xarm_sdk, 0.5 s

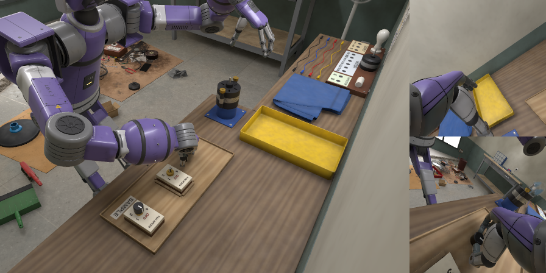R 453 -3 12, 0 0 -100, -40 91 0, 14, tips 17 25 106, 18 64 108, 7 44 74, -10 40 66. L 525 251 340, 0 0 -100, -100 0 0, 96, tips 15 12 123, 21 -106 124, 4 -106 125, -13 -107 122. Base. Camera 840 -590 761, -35 65 -67, 86 51 5
right.set_servo_cartesian([452.8, -3.1, 11.9, 180.0, 0.1, -156.2])
right.set_gripper_position(127)
right.move_thumb(17.0, 24.7, 106.3)
right.move_index(17.6, 64.2, 107.6)
right.move_middle(6.7, 43.9, 74.0)
right.move_ring(-9.8, 40.3, 65.7)
left.set_servo_cartesian([524.6, 251.1, 339.7, -179.9, -0.1, -90.0])
left.set_gripper_position(850)
left.move_thumb(15.1, 12.0, 123.1)
left.move_index(21.1, -105.7, 124.2)
left.move_middle(4.0, -106.2, 125.3)
left.move_ring(-12.5, -106.9, 121.5)
base.move(0.0, 0.0, 0.0)

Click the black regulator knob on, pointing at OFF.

right.set_servo_cartesian([452.9, -6.4, 30.9, 180.0, 0.0, -157.2])
right.set_gripper_position(0)
right.move_thumb(18.4, 41.7, 101.1)
right.move_index(20.5, 49.4, 100.6)
right.move_middle(6.7, 43.9, 68.7)
right.move_ring(-9.8, 40.3, 60.4)
base.move(0.0, 0.1, 0.0)
